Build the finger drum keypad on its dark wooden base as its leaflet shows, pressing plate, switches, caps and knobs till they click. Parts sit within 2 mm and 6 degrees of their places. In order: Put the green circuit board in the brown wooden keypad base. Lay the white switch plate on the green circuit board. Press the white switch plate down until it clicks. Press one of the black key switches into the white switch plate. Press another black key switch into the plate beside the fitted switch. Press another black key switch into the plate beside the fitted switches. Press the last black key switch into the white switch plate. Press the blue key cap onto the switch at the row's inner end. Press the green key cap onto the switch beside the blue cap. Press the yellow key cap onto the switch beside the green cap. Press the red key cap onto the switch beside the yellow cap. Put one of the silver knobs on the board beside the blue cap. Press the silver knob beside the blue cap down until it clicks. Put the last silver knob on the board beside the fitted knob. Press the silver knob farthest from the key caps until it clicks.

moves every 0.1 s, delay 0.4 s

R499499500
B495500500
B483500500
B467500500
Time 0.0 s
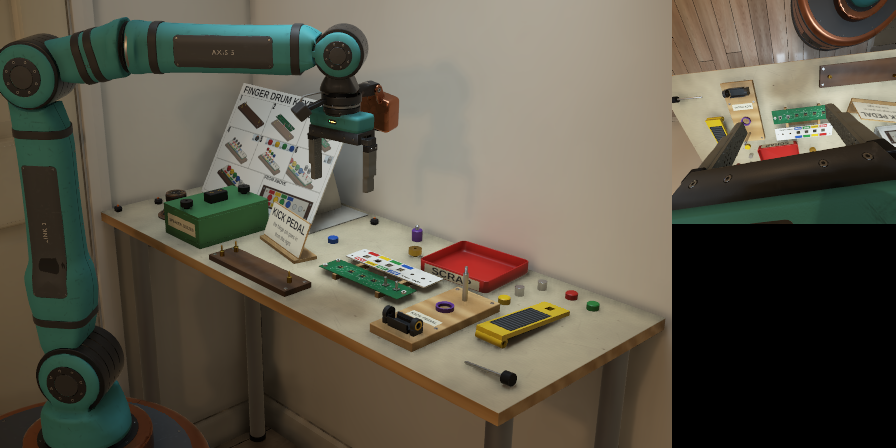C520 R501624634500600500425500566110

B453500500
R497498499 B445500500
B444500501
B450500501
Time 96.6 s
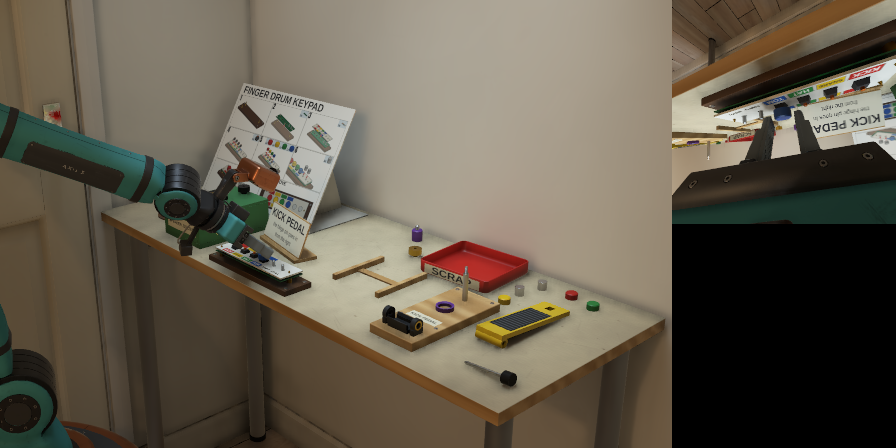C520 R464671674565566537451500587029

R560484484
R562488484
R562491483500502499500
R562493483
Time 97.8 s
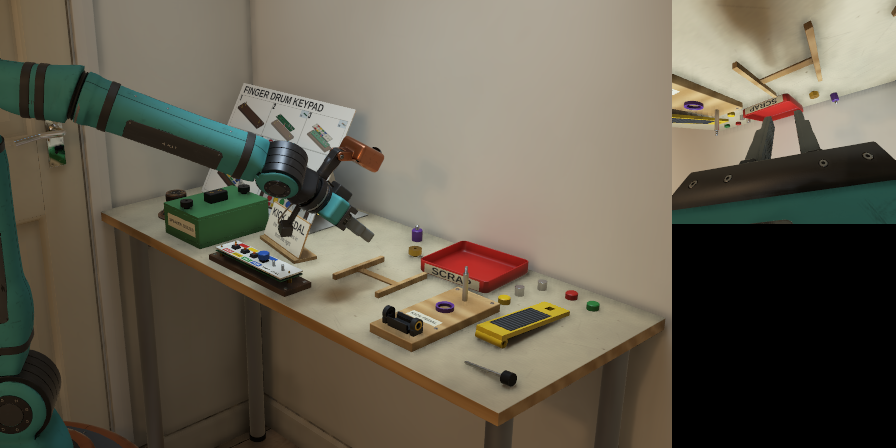C520 R519658660566567535453500589029

R562498484
R562499484500502500500
R562500484
R561500484500502499500
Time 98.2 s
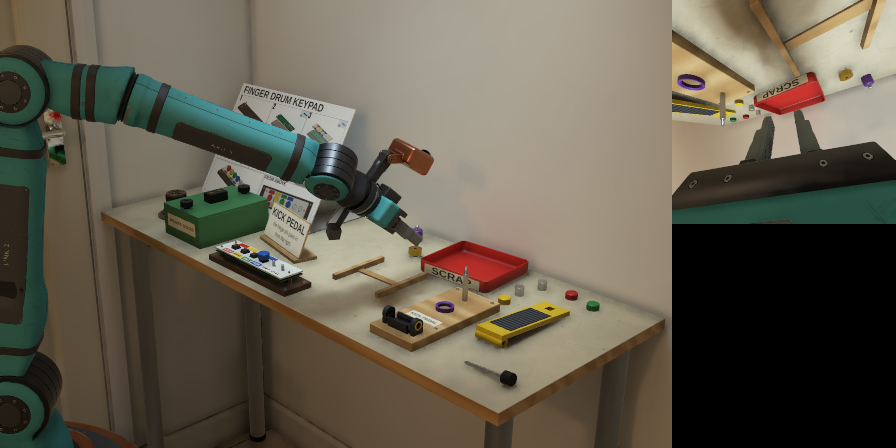C520 R541658654566567533455500589029

R561500484500502499500
R562500483
R562501484
R562503484500501499500
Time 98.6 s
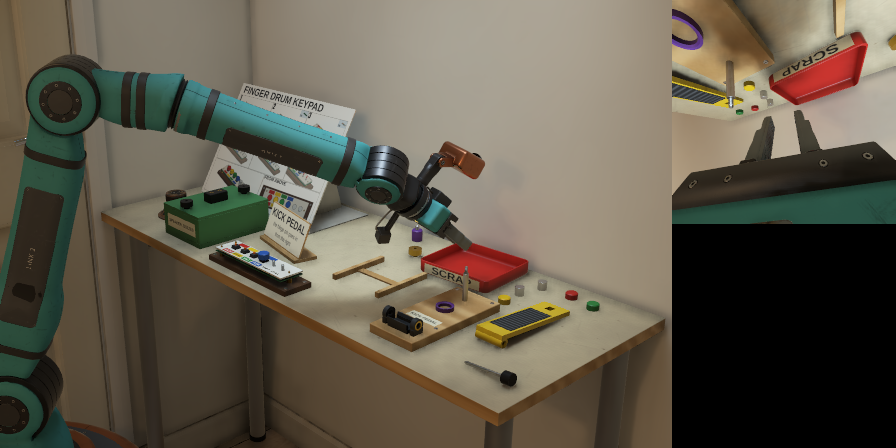C520 R564658648567567532457500590029

R561504484
R560505484500502499500
R558507484
R553510486
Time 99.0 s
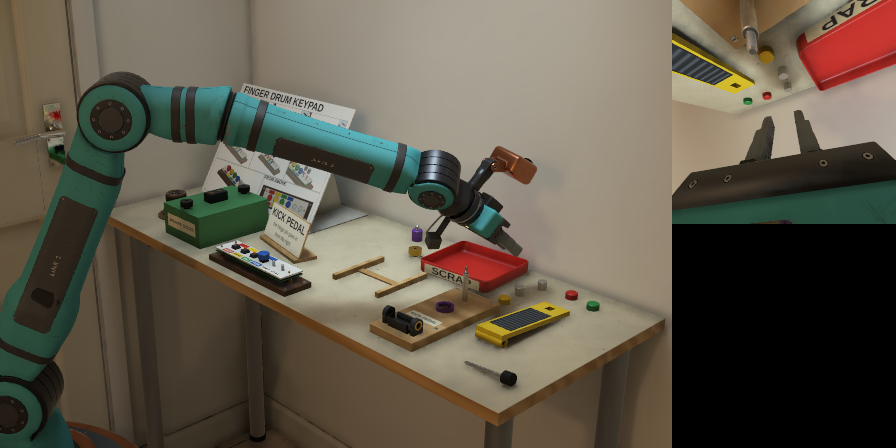C520 R584659643567567531458500591029

R542514489
R530515492
R516512496
R507509498
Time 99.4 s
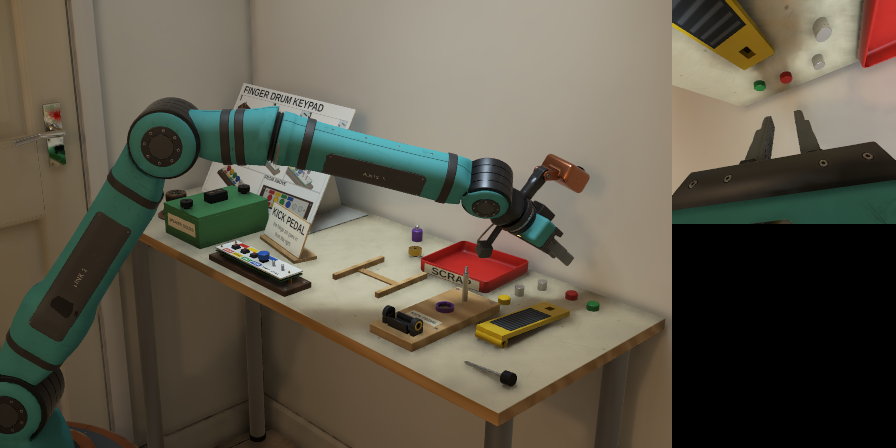C520 R606661637568567530460500591029

hold
R499501499500500500500
hold
hold
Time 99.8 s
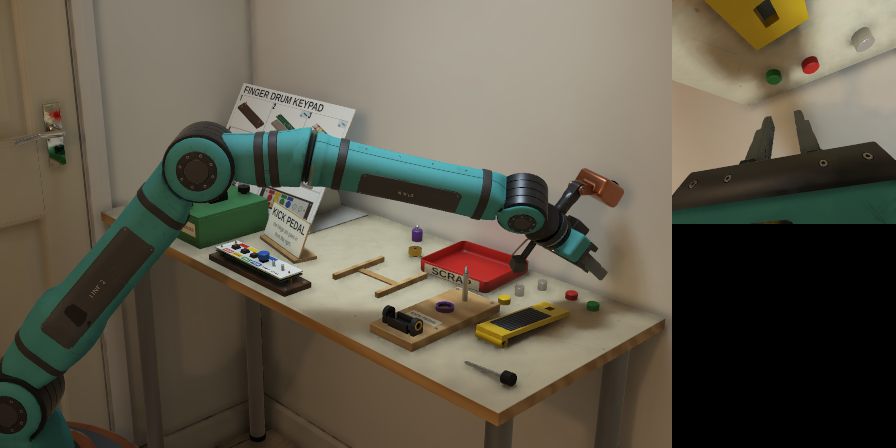C520 R619668634568567530460500592029

hold
hold
hold
hold
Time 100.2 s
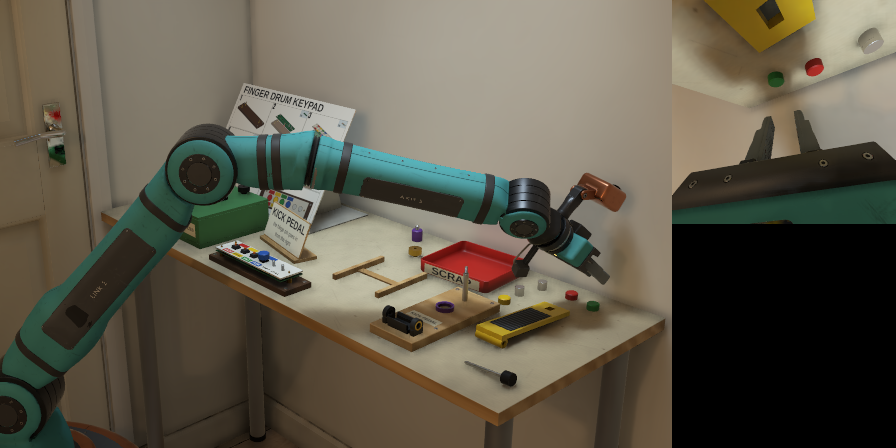C520 R619669634568567530460500592029

R498497501
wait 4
R499511499500500500509
R500524499
R500532499
R500528499
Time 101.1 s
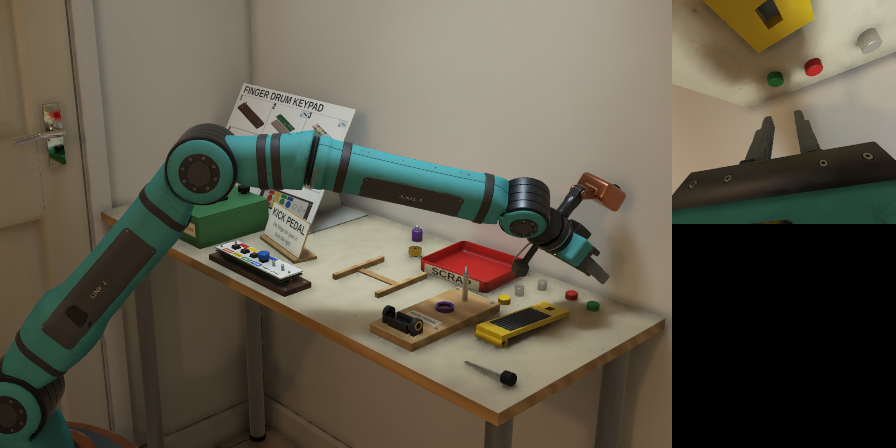C520 R619669634568567530460500592029

R498520500
R498513500
R498507500
hold
